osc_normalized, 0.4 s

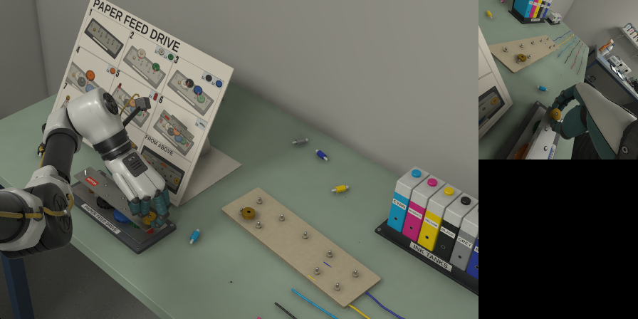R 405 -504 55, -2 -2 -100, -82 -57 3, 22, tips 13 28 124, 25 64 126, 7 67 126, -10 43 56, -22 42 51. Base. Camera -628 -332 1042, 74 -24 -63, -28 -96 5

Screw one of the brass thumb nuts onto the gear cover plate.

[0.000, 0.000, 0.000, 0.000, 0.000, 0.000, 0.38, 0.010, -0.014, 0.000, -0.003, 0.033, -0.004, 0.000, 0.004, -0.007, 0.001, -0.014, 0.035, 0.005, -0.016, 0.040, 0.000, 0.000, 0.000]
